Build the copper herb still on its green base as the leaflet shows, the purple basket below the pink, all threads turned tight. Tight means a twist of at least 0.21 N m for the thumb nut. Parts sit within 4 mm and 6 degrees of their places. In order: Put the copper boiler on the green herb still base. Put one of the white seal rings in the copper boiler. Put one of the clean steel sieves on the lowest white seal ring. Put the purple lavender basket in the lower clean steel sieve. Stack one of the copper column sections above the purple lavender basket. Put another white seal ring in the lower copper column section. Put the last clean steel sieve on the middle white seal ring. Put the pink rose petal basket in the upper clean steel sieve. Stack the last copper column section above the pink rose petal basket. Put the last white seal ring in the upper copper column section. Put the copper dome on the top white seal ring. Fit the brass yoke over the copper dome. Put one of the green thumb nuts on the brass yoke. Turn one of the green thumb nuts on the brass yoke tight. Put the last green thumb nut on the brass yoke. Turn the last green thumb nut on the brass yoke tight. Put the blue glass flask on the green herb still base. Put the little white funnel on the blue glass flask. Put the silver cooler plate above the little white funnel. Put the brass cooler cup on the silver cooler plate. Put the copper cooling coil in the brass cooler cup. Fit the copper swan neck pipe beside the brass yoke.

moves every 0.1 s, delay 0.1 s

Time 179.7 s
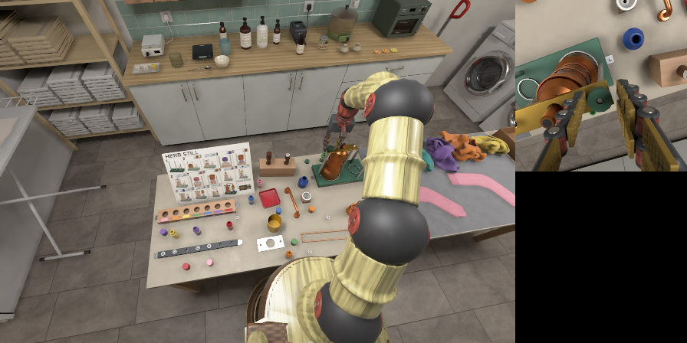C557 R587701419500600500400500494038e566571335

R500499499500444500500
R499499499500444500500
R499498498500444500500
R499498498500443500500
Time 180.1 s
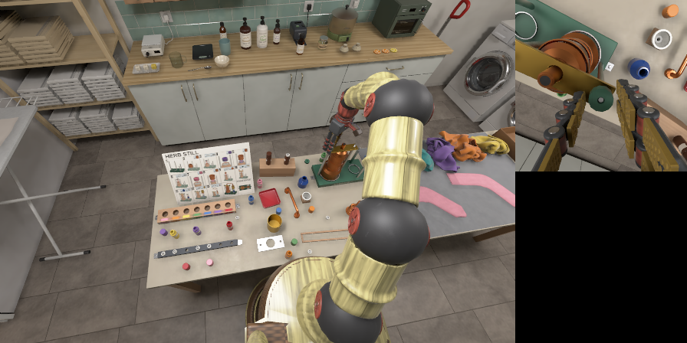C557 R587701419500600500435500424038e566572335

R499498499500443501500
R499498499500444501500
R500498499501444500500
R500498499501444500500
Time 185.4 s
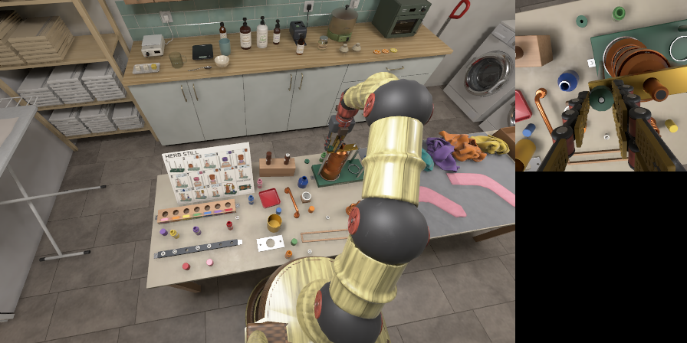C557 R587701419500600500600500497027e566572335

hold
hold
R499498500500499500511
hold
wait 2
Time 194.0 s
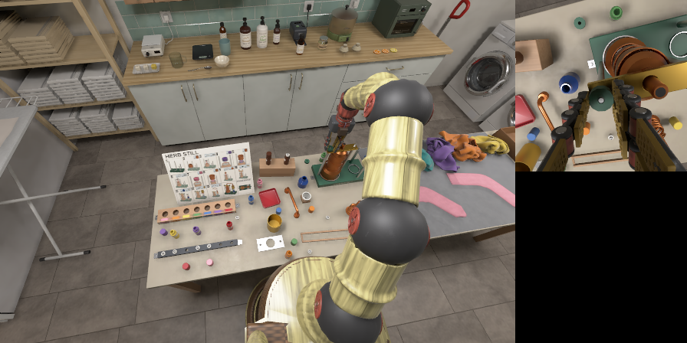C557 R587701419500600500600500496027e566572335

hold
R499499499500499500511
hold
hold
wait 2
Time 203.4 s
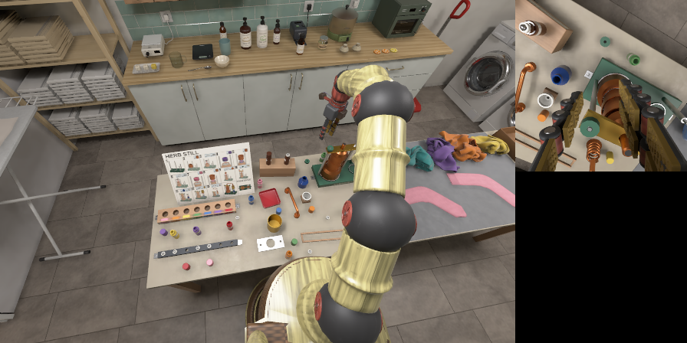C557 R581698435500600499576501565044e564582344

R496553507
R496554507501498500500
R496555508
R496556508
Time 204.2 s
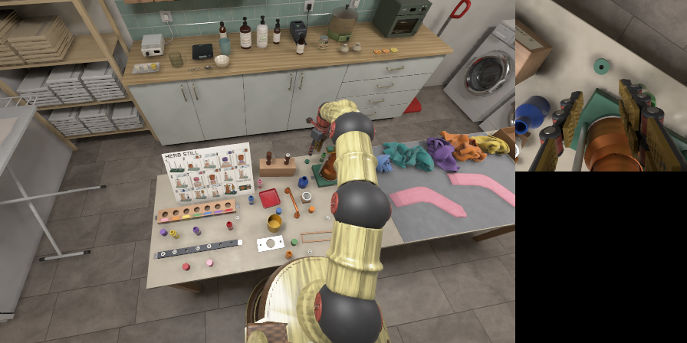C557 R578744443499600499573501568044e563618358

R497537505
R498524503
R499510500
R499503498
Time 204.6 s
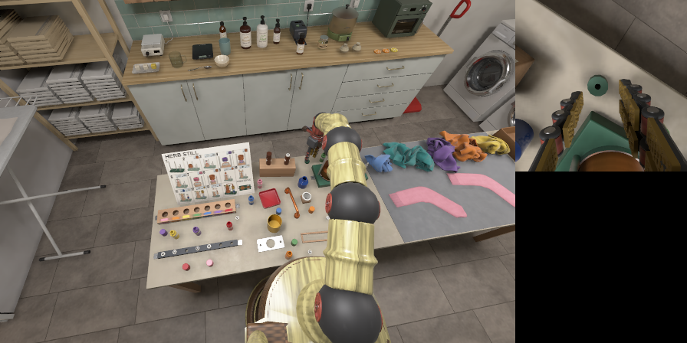C557 R577758446499600499573501569044e563630359

hold
hold
R498501498
R496504498500501499500
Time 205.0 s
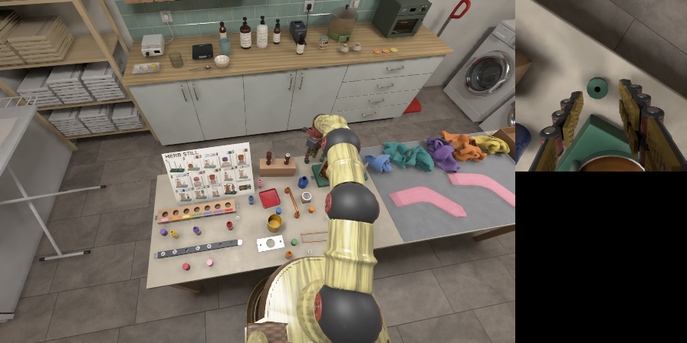C557 R577759446499600500573501569044e563630360

R496507497501502499500
R496508498501502499500
R498509498
R499510498
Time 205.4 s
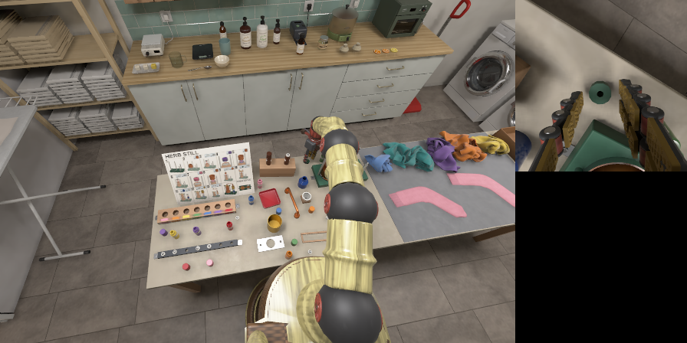C557 R575762446501600500574499567044e562632360

R501509498
R501506499
hold
hold
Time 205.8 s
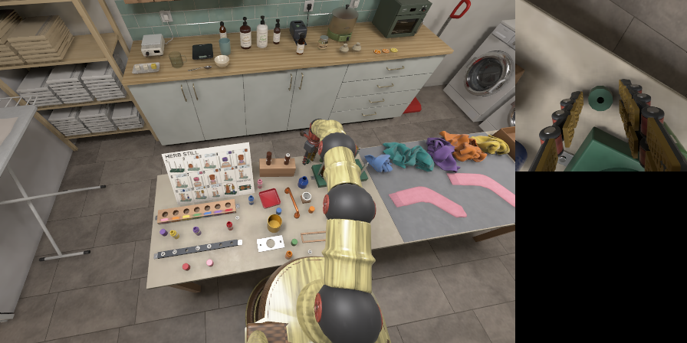C557 R575766446501600500574499567044e562636360

hold
R499498498500500500472
hold
hold
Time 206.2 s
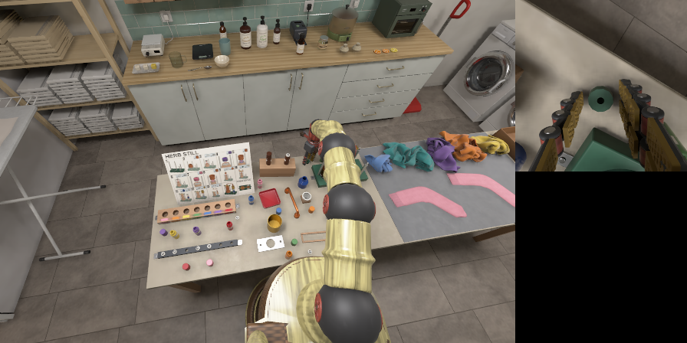C557 R575766446501600500574499567044e562636360

hold
hold
hold
hold
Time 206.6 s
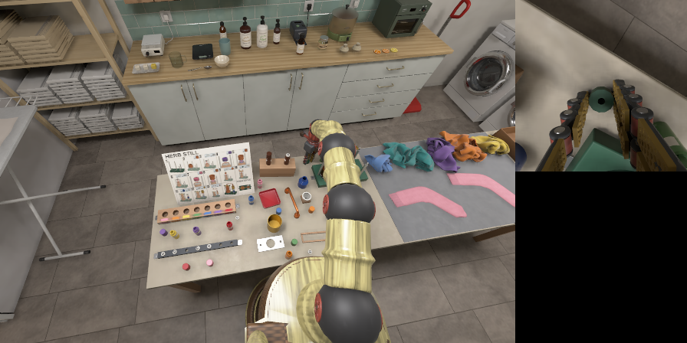C557 R575766446501600500574499567028e562636360

hold
hold
hold
hold
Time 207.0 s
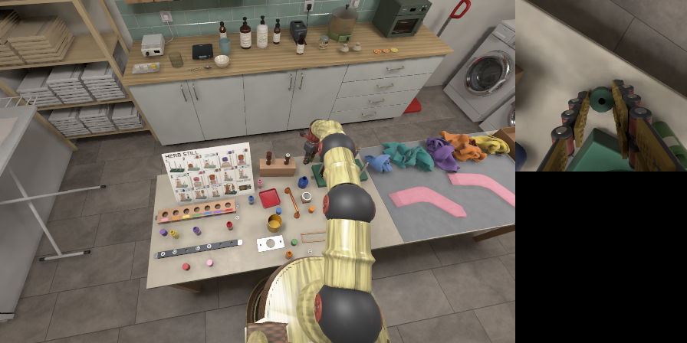C557 R575766446501600500574499567027e562636360

hold
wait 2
R500497498
hold
hold
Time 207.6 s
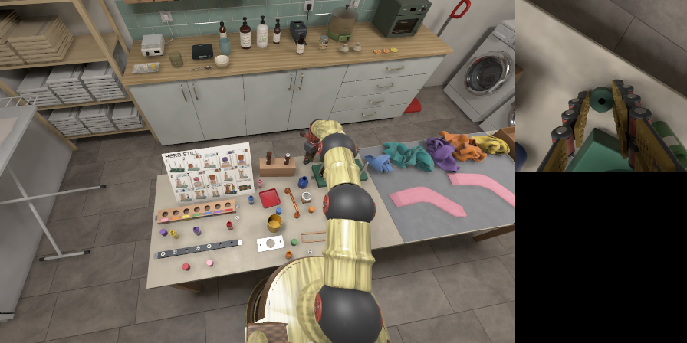C557 R575766445501600500574499567027e562635360

hold
hold
R501489498
R503478498
R509464497500498500500
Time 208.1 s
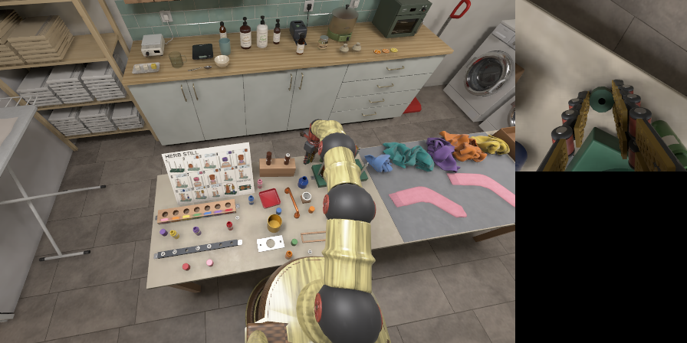C557 R576764445501600500574499567027e562632359

R516456495500496500500
R520450496500496500500
R522448496499496501500
R522448495499495500500
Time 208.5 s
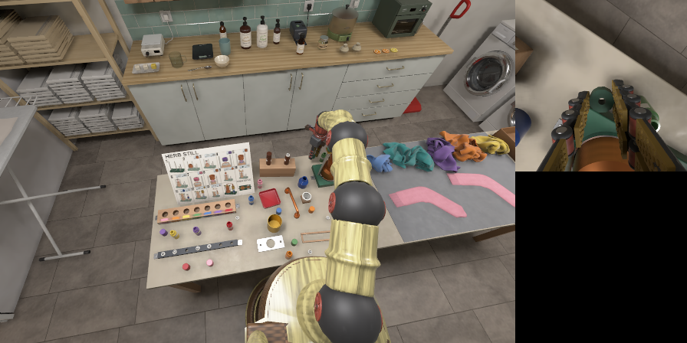C557 R582747444501600501571499570027e566616357

R522448496499495500500
R521448495499495500500
R521448494499496500500
R523449493499495500500
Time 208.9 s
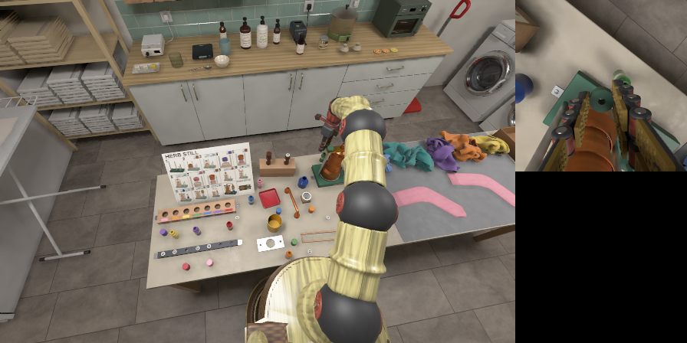C557 R591726442500600501566499575027e570601352

R526451493499494500500
R531455490499493500500
R535459487500493500500
R538464482500492500500
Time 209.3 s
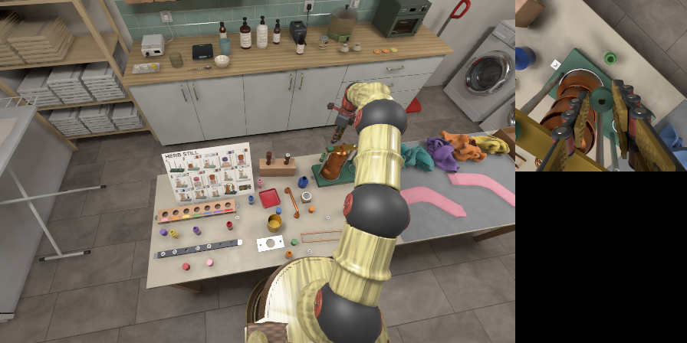C557 R603707439500600500559500581027e576591347

R538467478500491500500
R533473471499491500500
R526478467499493500500
R515484470
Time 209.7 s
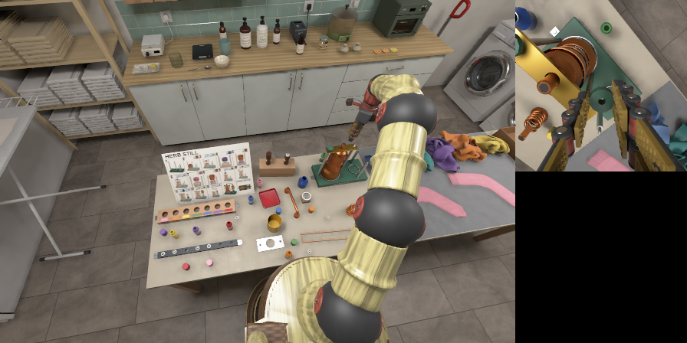C557 R618695429500600501549500587027e581581339

R506488479
R500493489
R499498496
hold
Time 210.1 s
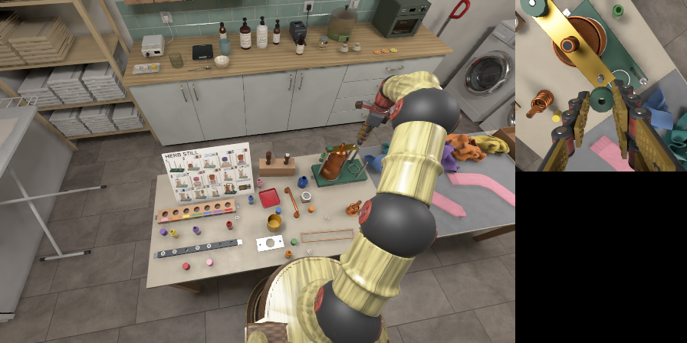C557 R621692423500600500547500588027e582577336

hold
R497497499
R495497499
R493500501
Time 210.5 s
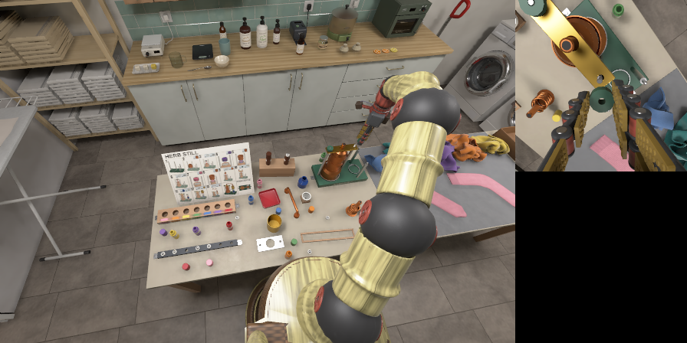C557 R620692423500600500547500588027e582577335

R492503502
R493508502
R494510501
R497513499
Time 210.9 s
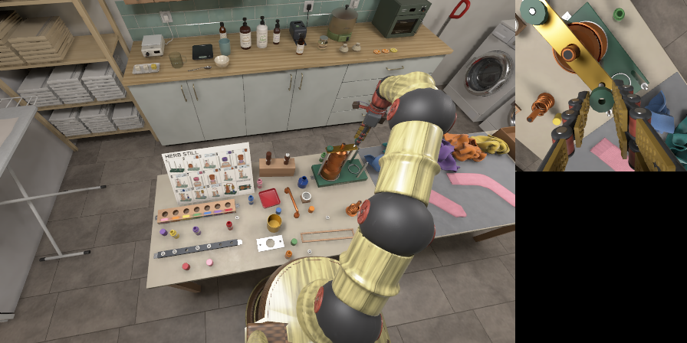C557 R618695424500600500547500588027e581579337

R498512498501499499500
R499510498
R499507499
R499503499
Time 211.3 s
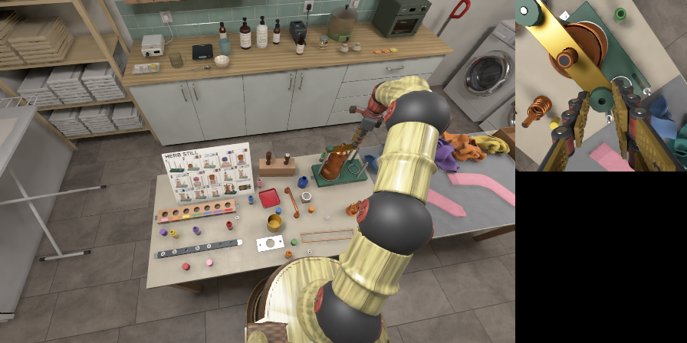C557 R618700424501600500547499589027e581581338

hold
hold
R499499499500518500500
R499499499500536500500
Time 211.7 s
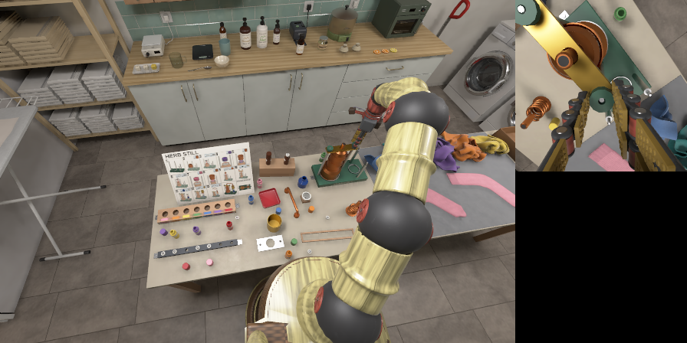C557 R618700424501600500548499588027e581581339

R499499499500544500500
R499499499501545500500
R499499499501545500500
R499499499500545500500
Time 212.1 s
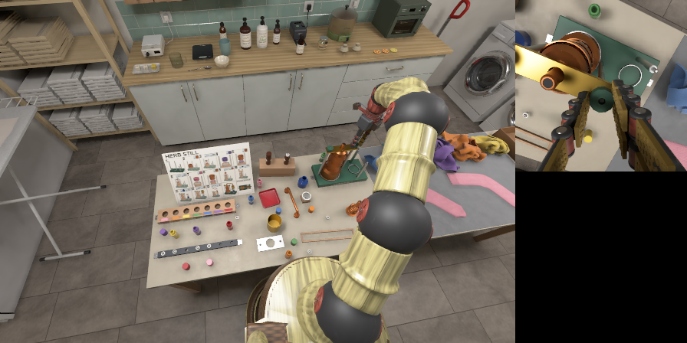C557 R618700424501600500590499543027e581581339

R499499499500545500500
R499499499501542500500
R499499499501527500500
hold
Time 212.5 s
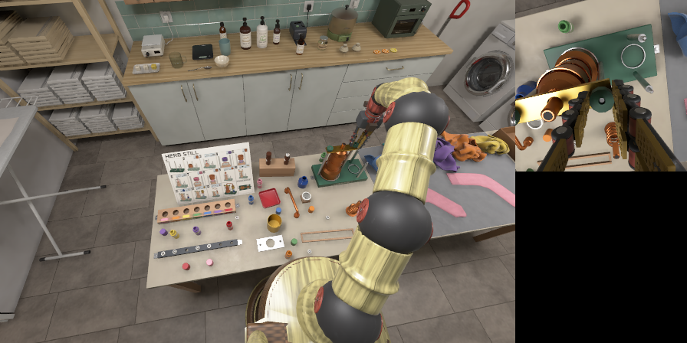C557 R618700424500600500599500485027e581581339

R499499498500502500500
hold
hold
R499499498500500500511
hold
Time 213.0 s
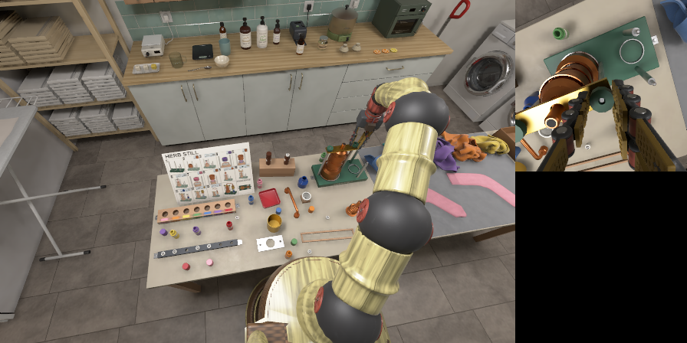C557 R618700424500600500598500481027e582581338

hold
hold
hold
hold
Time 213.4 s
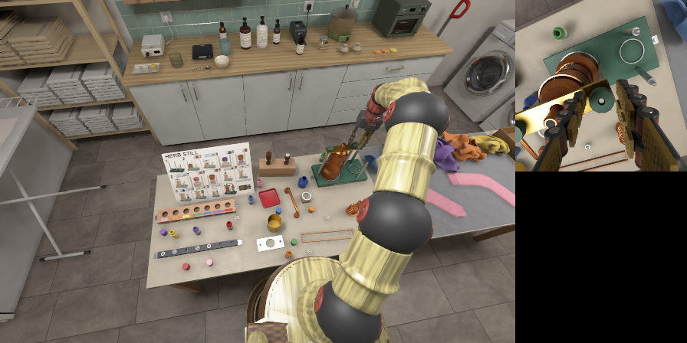C557 R618701424500600500598500481038e581581338

R498498499500497500500
R498498499500478500500
R499498499500457500500
R499497498500446500500
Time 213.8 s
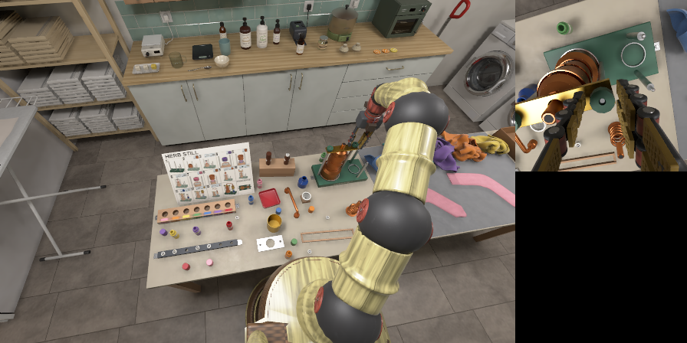C557 R618701424500600500599500511038e581581338

R499497498500444500500
R499498498500443500500
R499498499500443500500
R499498499500444500500
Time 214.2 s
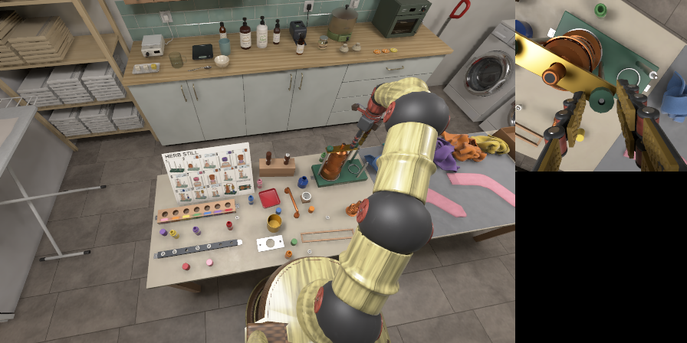C557 R618701424501600500560500580038e581581338

R499498499500444500500
R499498498500444500500
R499498498500444500500
R499497499500444500500
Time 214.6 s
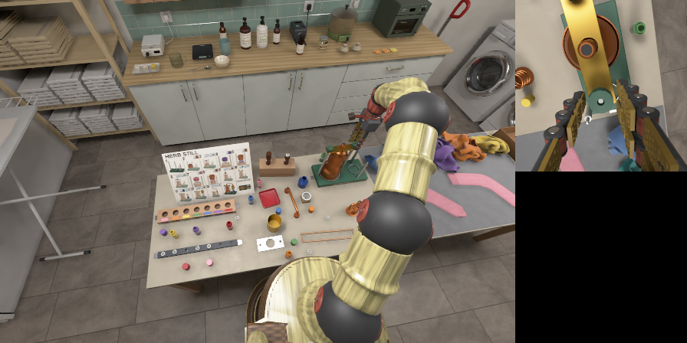C557 R618701424501600501484500599038e581581338

R499498499499443500500
R499498499499443500500
R499498498500444500500
R499497498500444500500
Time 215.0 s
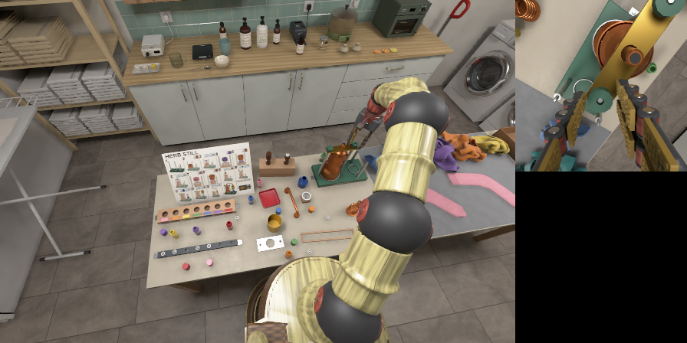C557 R618701424501600500417500556038e581581338

R499497498500444500500
R499498499500444500500
R499498499500444500500
R499498499500443500500
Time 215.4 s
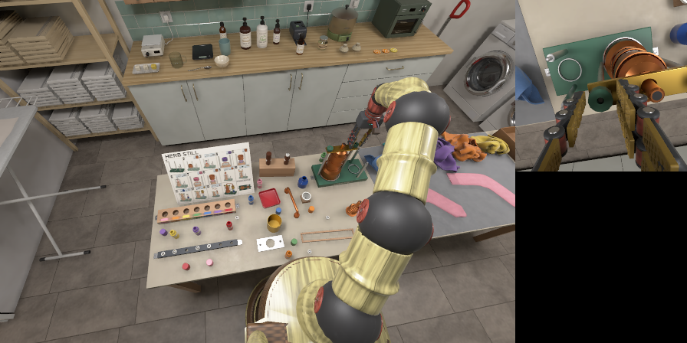C557 R618700424500600500402501479038e581581338

R499497499500443500500
R499497499500444500500
R499498498500444500500
R498498498500444500500
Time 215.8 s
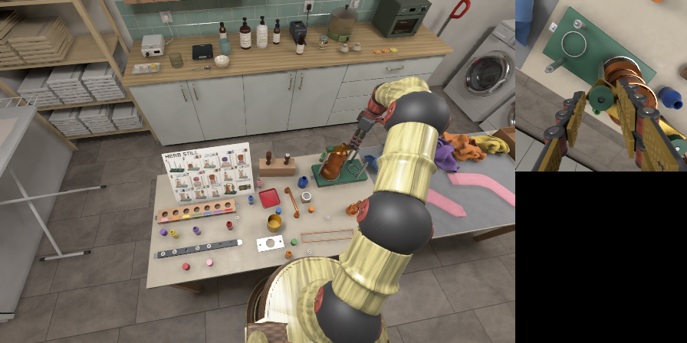C557 R618700424500600500448501415038e581581338

R498498498500444500500
R499497499500444500500
R499498499500443500500
R499498499500443500500
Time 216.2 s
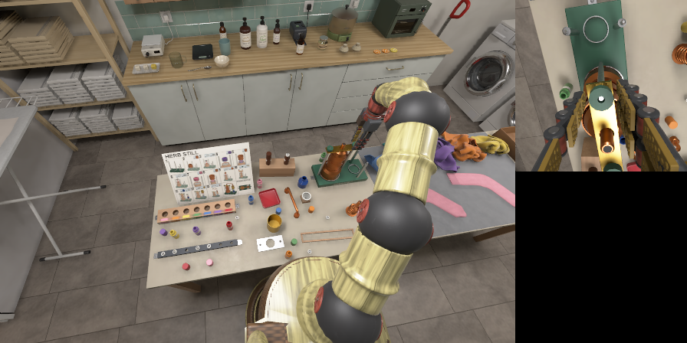C557 R618700424500600500526500403038e581581338

R499498499500447500500
R499497498500462500500
R499498498500478500500
R499498498500491500500
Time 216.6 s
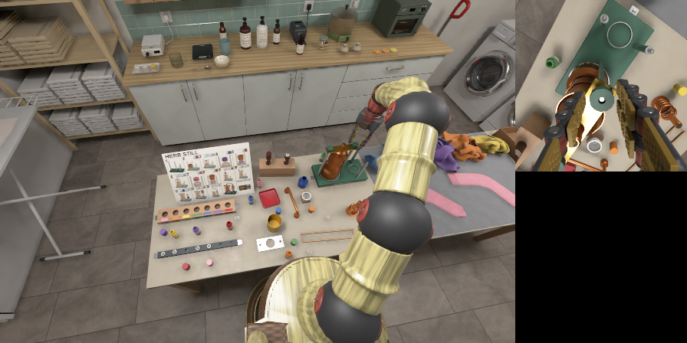C557 R618700424500600500574500433038e581581338

hold
hold
R498498499500500500478
hold
hold
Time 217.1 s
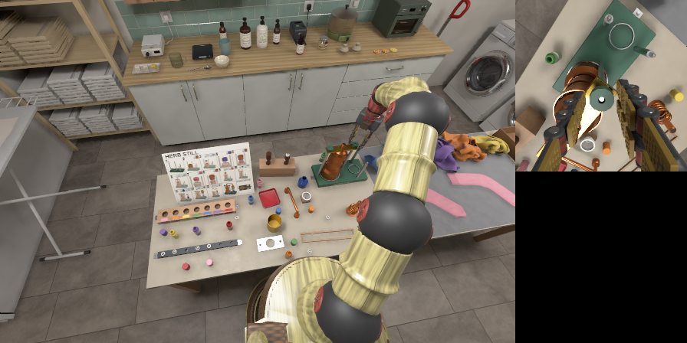C557 R618700424500600500576500435038e581581338

hold
hold
hold
hold
